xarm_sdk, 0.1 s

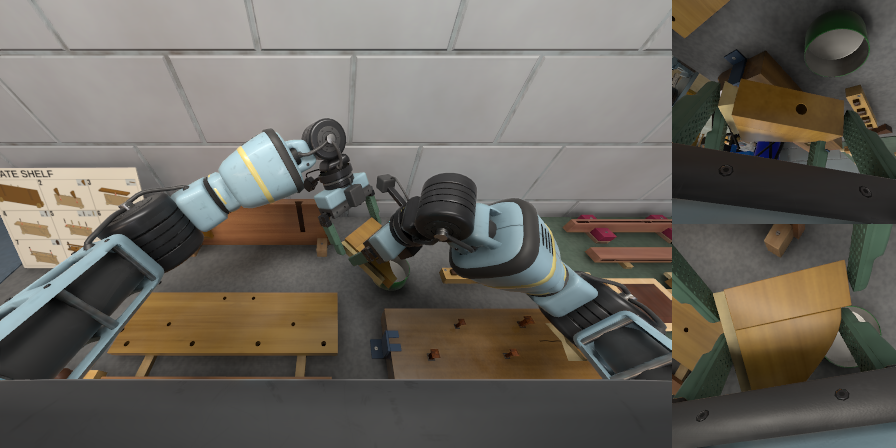R 435 -74 1015, 36 34 -87, 70 -71 0, 91. L 466 -51 1021, -35 -36 -86, 70 -72 2, 110. Base. Head 0 47. Camera 142 0 1400, 68 0 -73, 0 -100 0
right.set_servo_cartesian([435.2, -74.4, 1015.0, 179.8, -29.7, 44.5])
right.set_gripper_position(707)
left.set_servo_cartesian([465.8, -50.9, 1021.4, 179.0, 30.4, 43.8])
left.set_gripper_position(848)
base.move(0.0, 0.0, 0.0)
head.move(0.0, 47.0)

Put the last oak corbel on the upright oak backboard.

right.set_servo_cartesian([435.0, -74.5, 1015.4, 179.8, -29.7, 44.5])
right.set_gripper_position(564)
left.set_servo_cartesian([465.8, -51.0, 1021.4, 179.0, 30.4, 43.8])
left.set_gripper_position(640)
